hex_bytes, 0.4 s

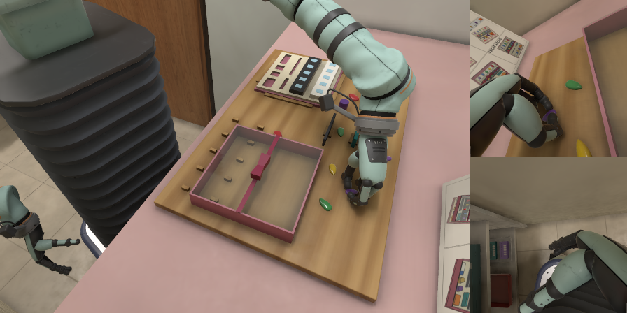R -427 704 311, 88 47 -3, -44 80 -41, 81, tips 13 -10 103, 18 89 104, 3 90 105. L 191 439 304, -19 98 -1, -10 0 99, 1, tips 14 -28 91, 16 -47 91, 5 -37 54. Base. Camera 1255, -2 74 67, 100 2 0

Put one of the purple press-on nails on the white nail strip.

800800800800800800000800800800800800800800800800822803780800800800FE2800800800800800800800800800800800800
